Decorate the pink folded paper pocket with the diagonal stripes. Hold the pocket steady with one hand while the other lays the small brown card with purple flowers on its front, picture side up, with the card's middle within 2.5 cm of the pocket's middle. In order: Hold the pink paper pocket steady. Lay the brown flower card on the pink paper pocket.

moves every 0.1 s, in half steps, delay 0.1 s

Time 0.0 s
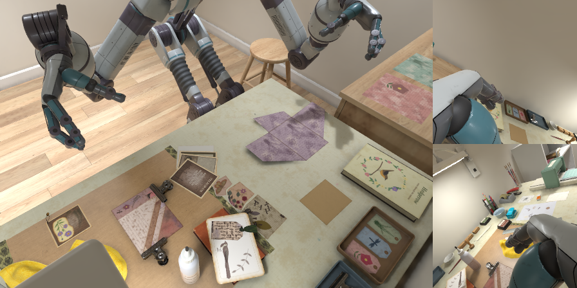C548 R435606367579552468456511411119t521486652i530630654m506630655e384665479 L598595439440539430423496564119t521513652i530370654m506370654e612674553

hold
Lt509496502i500496498m500499500
Lt546468501i502482492m500489498
Lt571431484i504471484m500472494
Lt563400459i506464476m500458485
Lt516392442i506469473m501455475
Lt481420452i504480481m501469478
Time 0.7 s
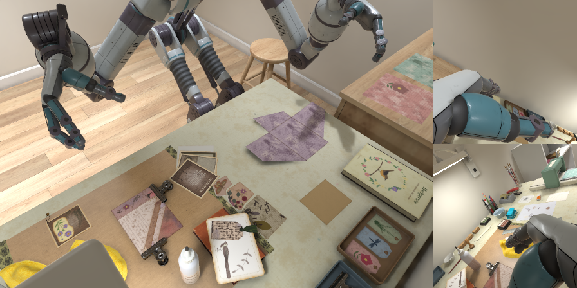C548 R435606367579552468456511411119t521486652i530630654m506630655e384665479 L598595439440539430423496564089t593452639i533344640m506342649e612674553

Lt476461476i501495494m500488490
Lt486489496i501497497m500502501
Lt494505509i502507507m500540524
Lt490515518i503520515m501605515
Lt478522521i503526518m501628464
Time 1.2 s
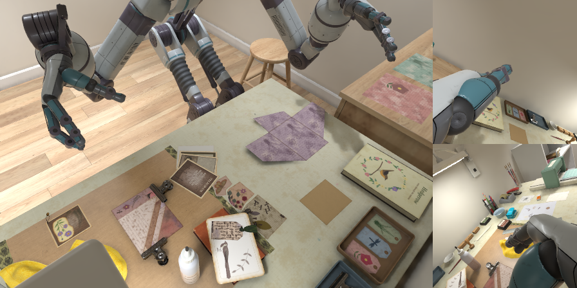C548 R435606367579552468456511411119t521486652i530630654m506630655e384665479 L598595439440539430423496564030t578376595i538328627m506324637e612674553

Lt467520516i501520513m501592429
Lt469507504i501511506m501533437
Lt479505500i501506503
Lt486506498i501505502m500500492
Lt494507495i500507503m500500497
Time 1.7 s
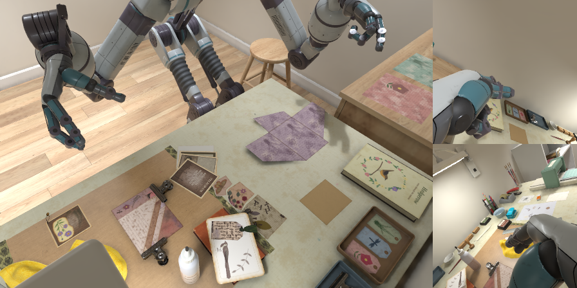C548 R435606367579552468456511411119t521486652i530630654m506630655e384665479 L598595439440539430423496564000t551395623i541357647m508450583e612674553

Ri499500500m500498500
Ri497500500m500476498 Lt499506500i499504502
Ri494500500m501446482
Ri493500499m502433454
Rm502451448
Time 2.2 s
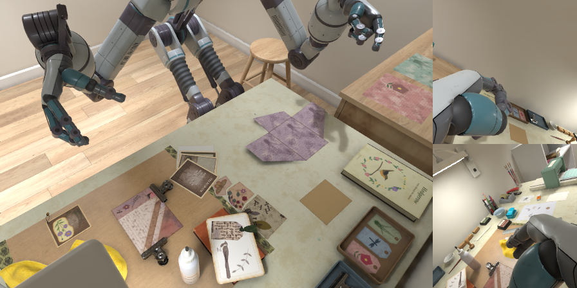C548 R435606367579552468456511411110t521486652i527630653m506604651e384665479 L598595439440539430423496564000t545403617i540364650m508450580e612674553

Rm502478462
hold
Rm501498492
Ri499499500m500500494
R497504496t500503501i499496500 L489502490499502497500
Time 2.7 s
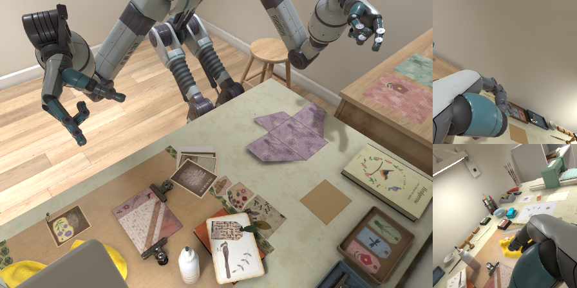C548 R435606367579552468456511411083t521486652i522625654m509554597e384665479 L598595439440539430423496564000t545404617i540364650m508450580e612674553

R491508491501502503500t500507501i500493500 L472508475500508491500
R485516486502506505500t500510501i500493499 L450514457498512486500
R480522481504508506500t500511501i500493499 L433518441497516480500
R477524479503508508500t500510500i500493499 L423520434497518479500
R478524477503508508500t500511500i500496500 L423522434497520479500
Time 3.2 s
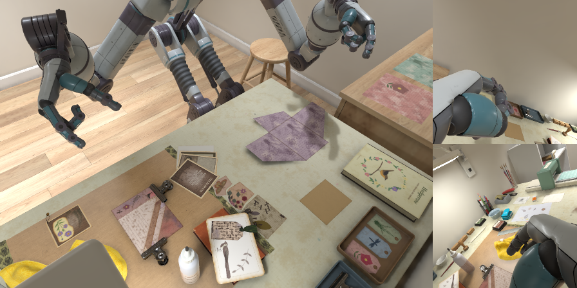C548 R432609364576555466453511412067t522496653i522614655m508555593e383665479 L588598431438544435429504570000t545404617i540364650m508450580e611673548

R478524477504508509500t500501500i500499500 L422520433496520478500
R478522477504508509500t500510500i501488500m500500498 L423522434496520478500
R477522479503508508500t500501500i500498500m500499500 L422520433497520476500
R477524479503508508500t500503500m500500501 L422520433496518478500e516466454
R478524477503508508500m500500501 L422520433496518478500e528456458
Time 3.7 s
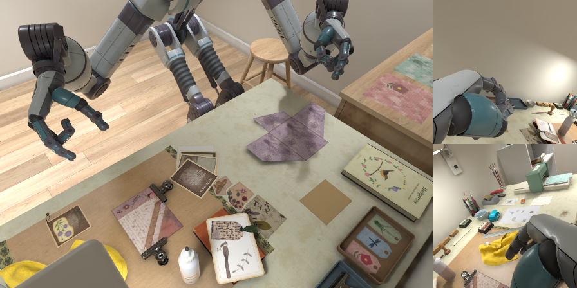C548 R426615358569562463446510416050t522508654i522603655m508555592e381663479 L567604413438556446446519582000t545404617i540364650m508450580e608670535

R480522478503508508500 L423522434497520479500e520456452
R477524479503510508500 L422522433497520479500e524446447
R475526478503510508500 L422522433496518478500e524442445
R478524477503508508500 L423522434496518478500e525434443
R480522478503508508500 L423524436497520479500e507442438
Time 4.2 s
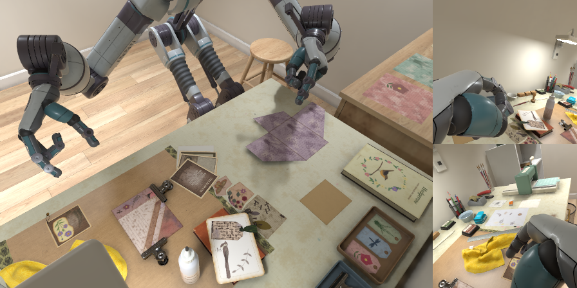C548 R419622352561568459439508421054t522507654i522608655m508555593e380661479 L546611395443568455467531589000t545404617i540364650m508450580e615656521

R478522477504508509500 L423526434497520479500e483456435
R478524477504508509500 L422528433496520478500e468466435
R478524477503508508500 L423528434496518478500e464466434
R477524479503508508500 L423530434497518480500e461466435
R478524477504508506500 L423532436497518480500e457464438
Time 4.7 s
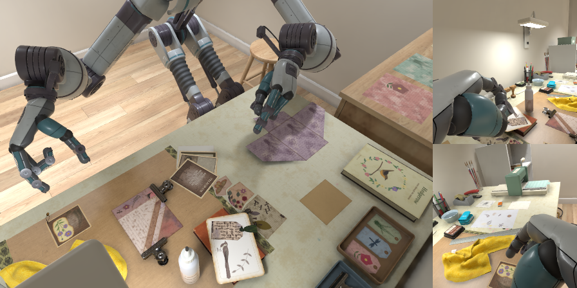C548 R413629346553574458433506426054t522507654i522608655m508555593e378659477 L526618378451579463491537592000t545404617i540364650m508450580e611643503

R478524477504508506500 L424534437496518478500
R480524477503508508500 L424534437496518478500e465442437
R482528478503508508500 L424536437497518480500e483406433
R487530478501508507500 L426538438497518480500e485382432
R489530477502506505500 L426538438495518479500e472372432
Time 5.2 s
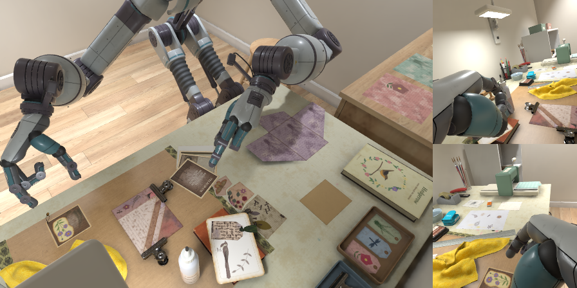C548 R407636339545578457428503431054t522507654i522608655m508555593e377657475 L505628361461587469515539591000t545404617i540364650m508450580e601627485

R494532477502506505500 L428540439497518480500e453376434
R497534479502504505500 L432546439497516480500e431406441
R502534479501504503500 L439556444497514483500e416458453
R506532479501502503500 L442568450497512487500e412504466
R508532479 L456576459497508492500e419534479
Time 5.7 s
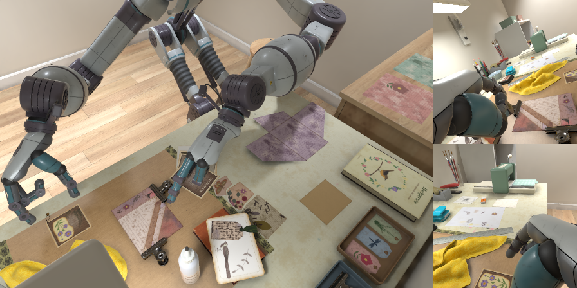C548 R405645333540581456425502434054t522507654i522608655m508555593e378657473 L487641345474593472537536586000t545404617i540364650m508450580e586601469

R511528483 L467576468498504495500
R511522488 L479564480497502496500
R506516492 L488548489
R505508496 L495528493
R503504499 L499512497
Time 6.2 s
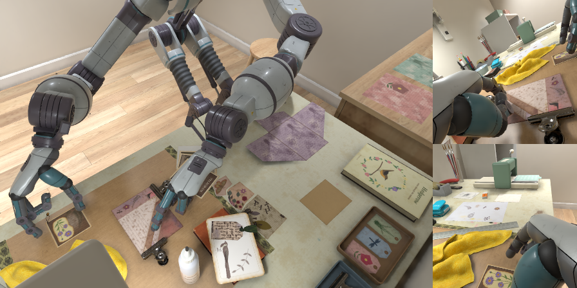C548 R407652329539581457424501435054t522507654i522608655m508555593e380658472 L479659337477594473543535584000t545404617i540364650m508450580e570609465

R500502500500502500500
hold
hold
R504500502 L504500497
R510500503 L509502496
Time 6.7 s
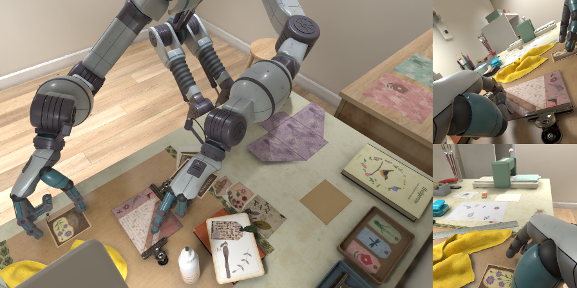C548 R407652329538581456424501435054t522507654i522608655m508555593e380658472 L478661337477593472542535584000t545404617i540364650m508450580e569610465

R513504502499502502500 L510506494
R511514501 L509512496
R504518500 L504516497
R502516501 L502514501
R500510500 L500508500
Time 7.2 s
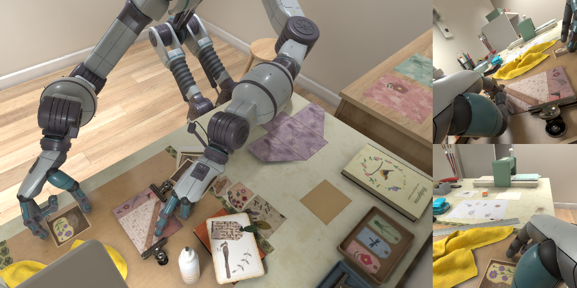C548 R410655329537581456423500436054t522507654i522608655m508555593e381659472 L480663336477593472542535584000t545404617i540364650m508450580e569611466

R500510500 L500506500
hold
R501510498t498500500
Rt498500499
Rt497500499i498501500 Li500502500
Ri498500500
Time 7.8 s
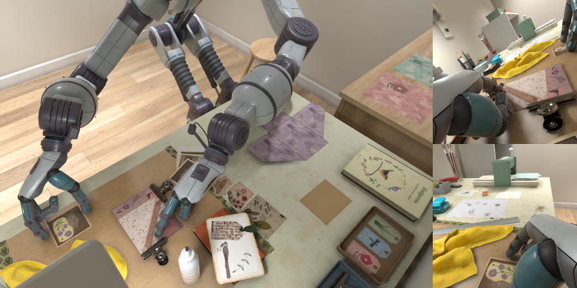C548 R410655329538581455423500436053t523508653i522608655m508555593e381660473 L480664336477593472542536583000t545404617i540363649m508450580e569612466

Rt498504500i499496500 Li500503501
Rt499507501i500492500
R498508499t499511501i500489500
Rt499513500i500488500
R501506498i500489500 Li500503501
